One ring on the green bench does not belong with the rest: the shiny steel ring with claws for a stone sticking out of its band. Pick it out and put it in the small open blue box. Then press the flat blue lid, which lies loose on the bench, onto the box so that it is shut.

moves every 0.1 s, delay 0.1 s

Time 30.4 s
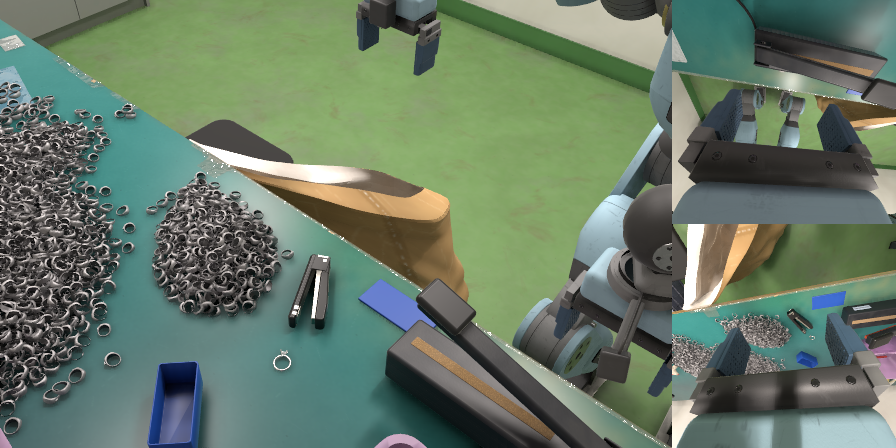C544 R517630478500600500574500433094e523627568 L567648358500600500426500567094e656642338

hold
R500501500
R500503500
R500505500e500506500 L500499500e500500498
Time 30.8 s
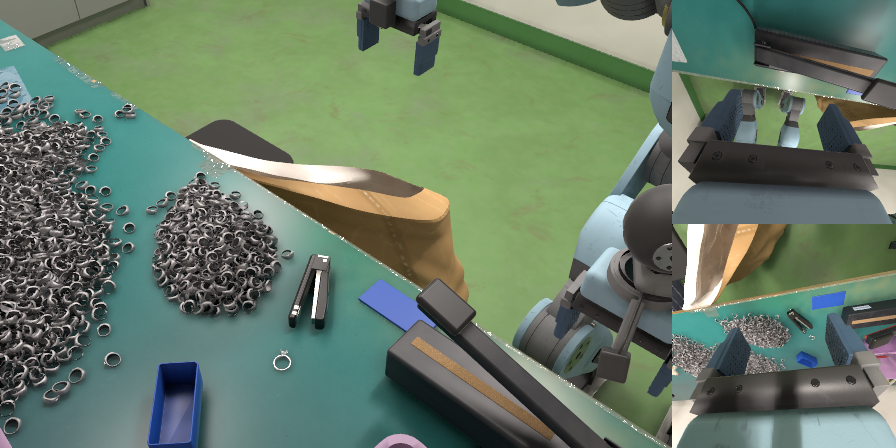C544 R517630478500600500574500433094e524627569 L567648358500600500426500567094e656642338

R500508500e499511499 Le499500497
R500510500e499513499 Le499500497
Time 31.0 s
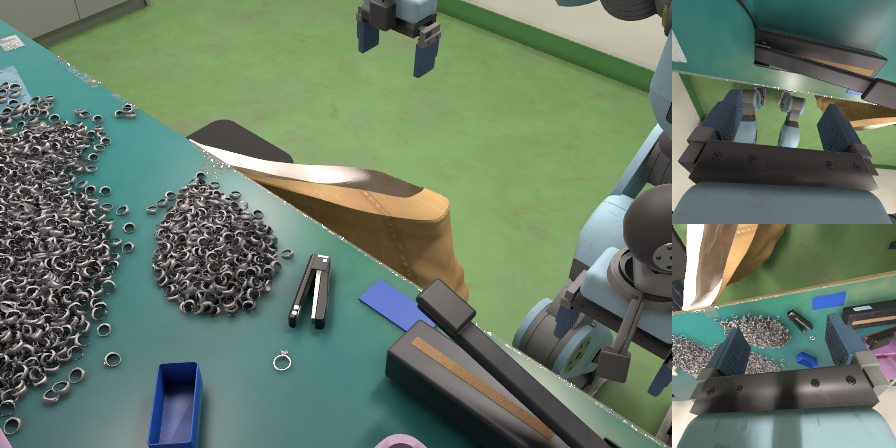C544 R517632478500600500574500433094e523629568 L567647358500600500426500567094e656642337

R500512500e500513500 Le499500497
R500515500e500515500 Le499500497
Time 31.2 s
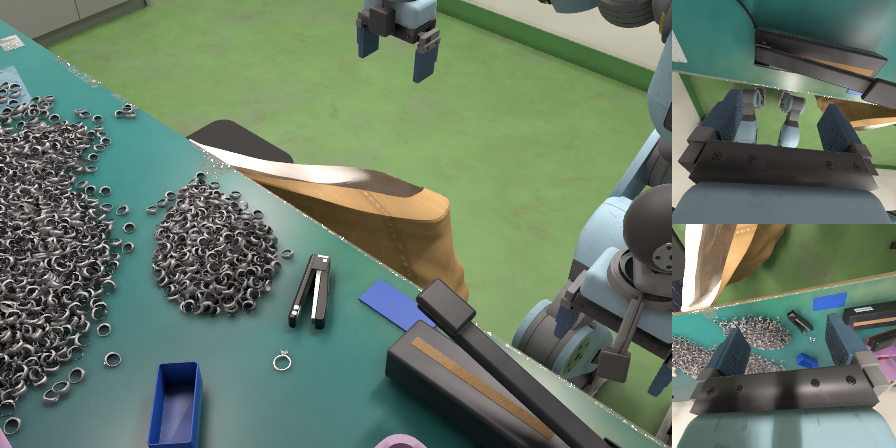C544 R517634478500600500574500433094e523632568 L567647358500600500426500567094e655642336

R500517500e500517500 Le499500497
R500518500e500517500 Le499500497
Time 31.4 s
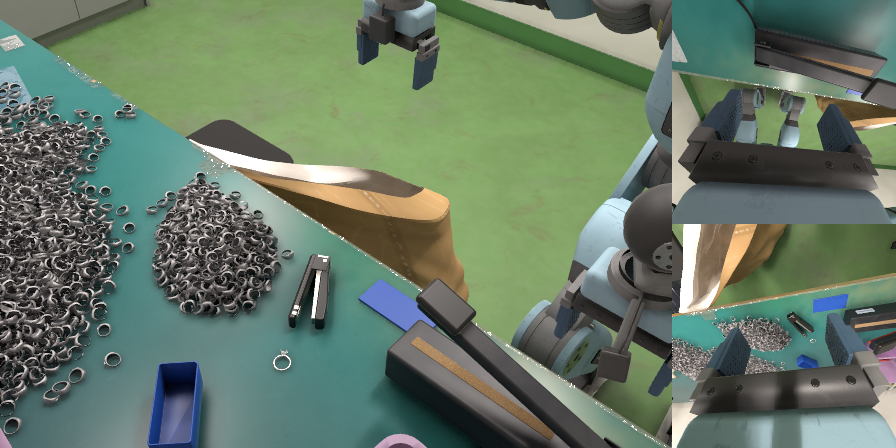C544 R517638478500600500574500433094e523635568 L567647358500600500426500567094e655642336

R500519500e500518501 Le499500497
R500520500e500519501 Le499500497
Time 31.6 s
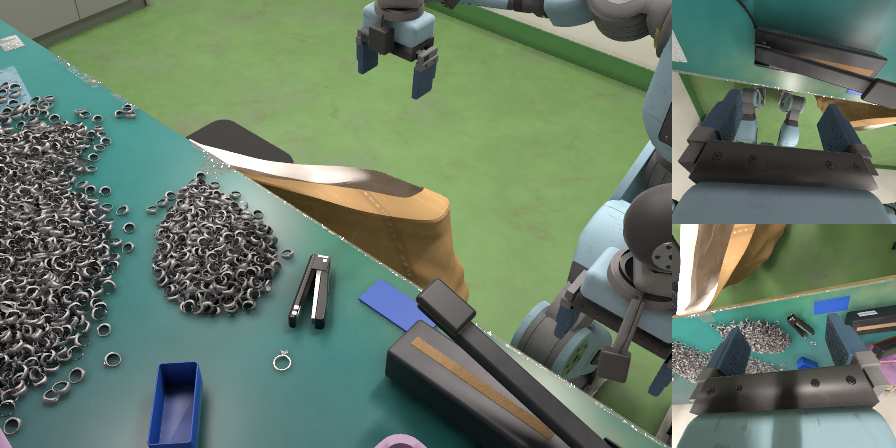C544 R517642478500600500574500433094e524639569 L567648358500600500426500567094e655642335

R500520500e500521500 Le499500497
R500521500e500522500 Le499500498
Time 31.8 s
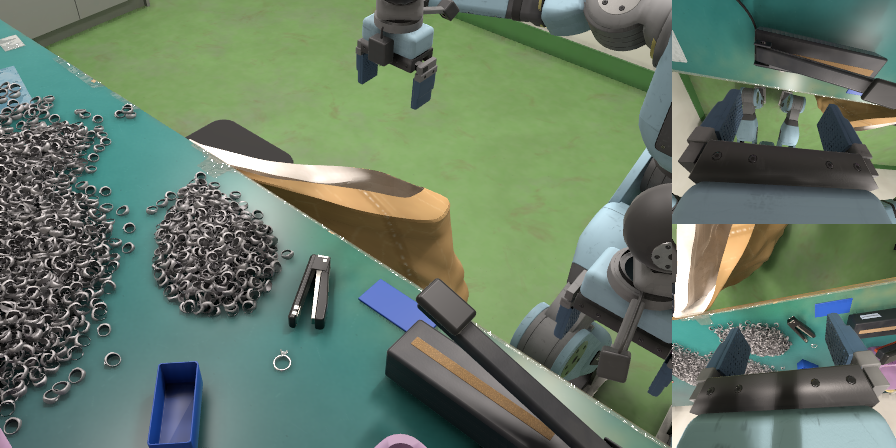C544 R517648478500600500574500433094e524644569 L567647358500600500426500567094e655642334

R500522500e500520501 Le499500499
R500521500e500521500 Le499501499
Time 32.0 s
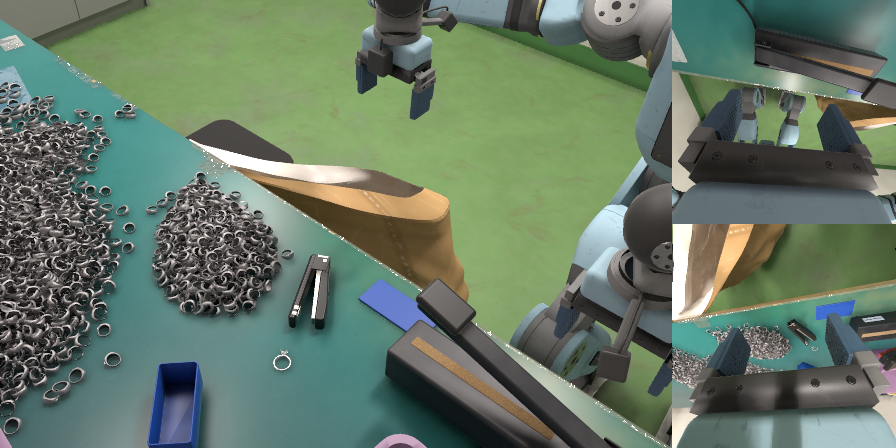C544 R517652478500600500574500433094e524648569 L567647358500600500426500567094e655642334

R500519500e500522499 Le499502499
R500519500e500518500 Le500500500
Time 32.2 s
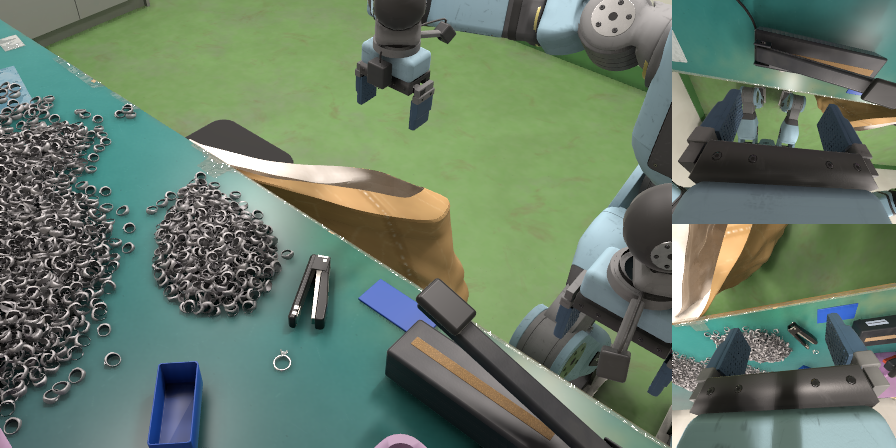C544 R517656478500600500574500433094e524653569 L567647358500600500426500567094e654643334

R500517500e500518500 Le500501501
R500515500e499518499 Le500502501
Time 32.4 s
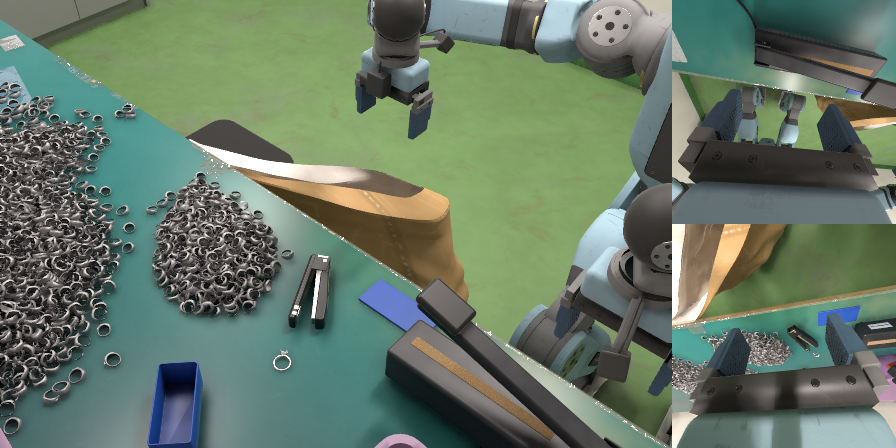C544 R517661478500600500574500433094e524657569 L567647358500600500426500567094e654643334

R499514500e499516499 L500500500e500501501
R500511501e500513500 L500501500
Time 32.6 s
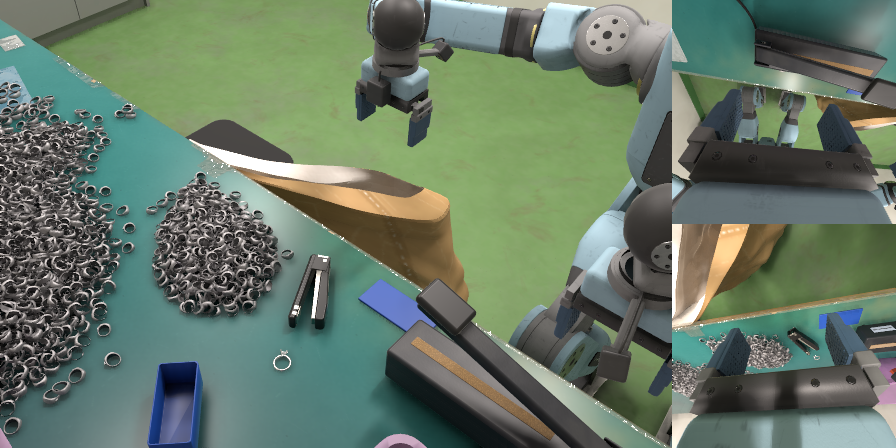C544 R517664478500600500574500433094e523661568 L567647358500600500426500567094e654643334

R500509500e500510500 Le500501501
R500507500e500507499
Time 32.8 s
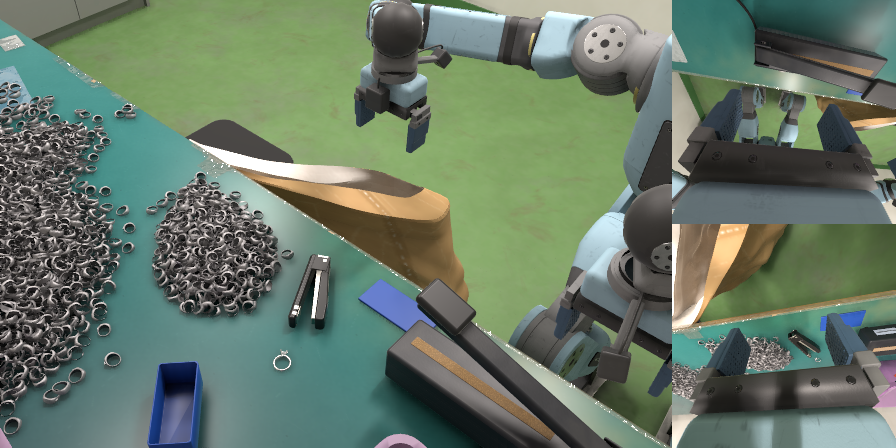C544 R517666478500600500574500433094e523663568 L567647358500600500426500567094e654643334

R500504500
hold
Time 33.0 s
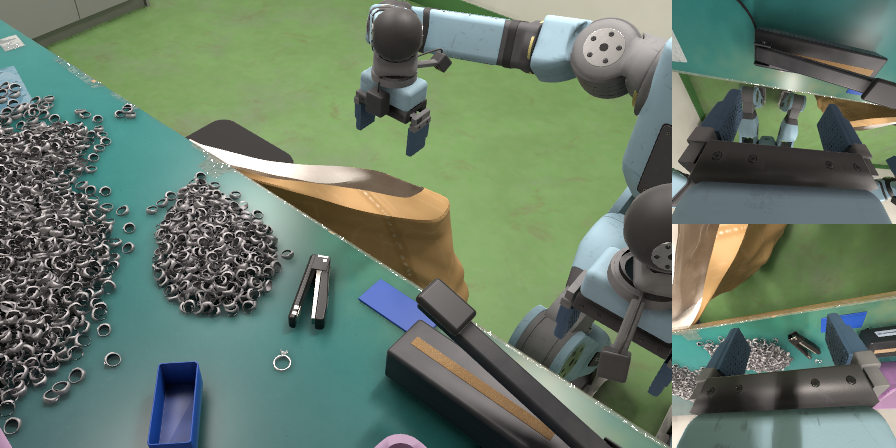C544 R516667478500600500574500433094e523664568 L567647358500600500426500567094e654643334

hold
hold
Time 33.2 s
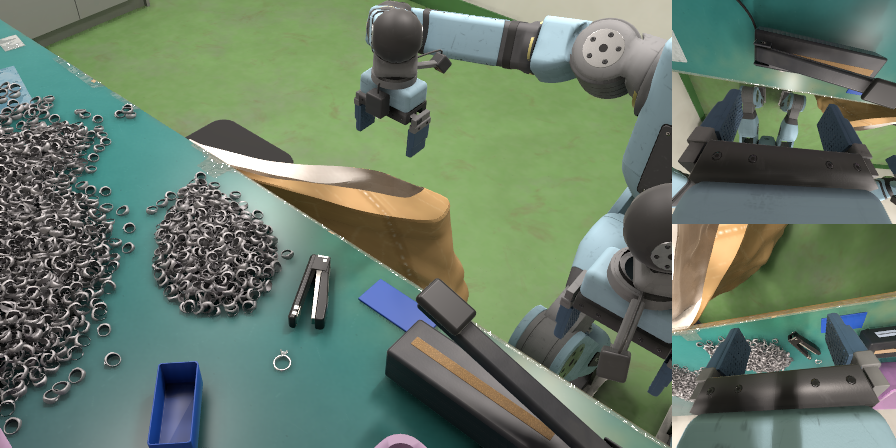C544 R517667478500600500574500433094e523664568 L567647358500600500426500567094e654643334

R496503492500506500460e496502493
R491506483500514500460e491505483
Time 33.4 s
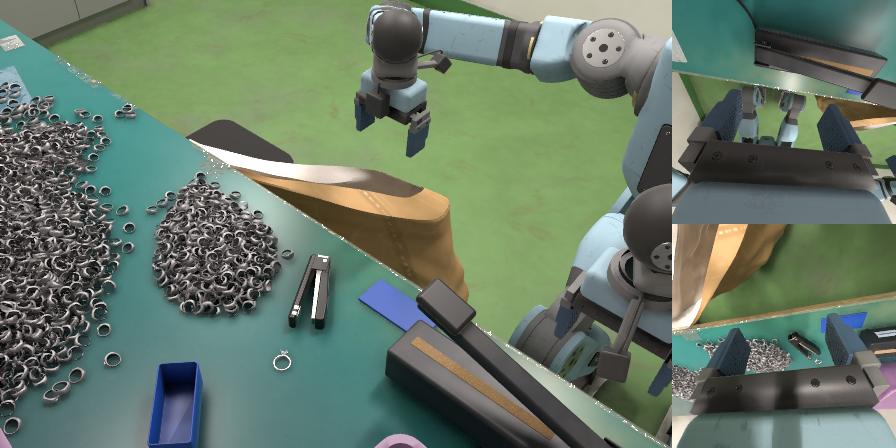C544 R516668477500600500571500430093e523665567 L567647358500600500426500567094e654643334

R487510474500521500460e488508476
R484513469500526500475e486509469
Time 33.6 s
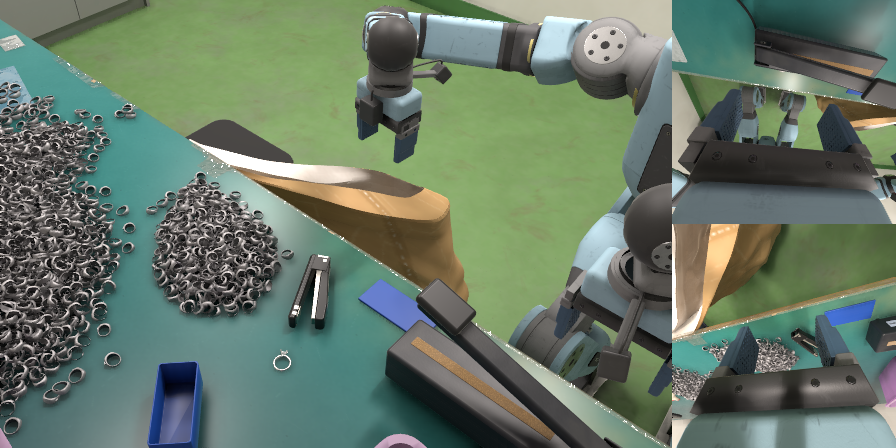C544 R513670471500600500560500420053e520666561 L567647358500600500426500567094e654643334

R481514466500529500500e487504471
R480514464500531500500e487497470
